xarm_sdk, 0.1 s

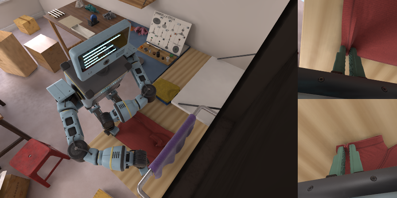R 628 -192 794, -1 -1 -100, -93 37 0, 11. L 325 -167 794, 1 0 -100, 99 17 1, 9. Base. Camera 848 -311 1854, -42 40 -81, 73 68 -4
right.set_servo_cartesian([627.7, -192.3, 794.4, 179.8, -0.6, -111.6])
right.set_gripper_position(81)
left.set_servo_cartesian([324.6, -167.1, 794.5, 179.6, 0.3, 99.8])
left.set_gripper_position(69)
base.move(0.0, 0.0, 0.0)

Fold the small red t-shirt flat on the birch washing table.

right.set_servo_cartesian([627.6, -192.3, 790.4, 180.0, -0.5, -111.6])
right.set_gripper_position(51)
left.set_servo_cartesian([328.6, -166.4, 791.5, 179.6, -0.2, 99.8])
left.set_gripper_position(46)
base.move(-0.2, 0.0, 0.0)
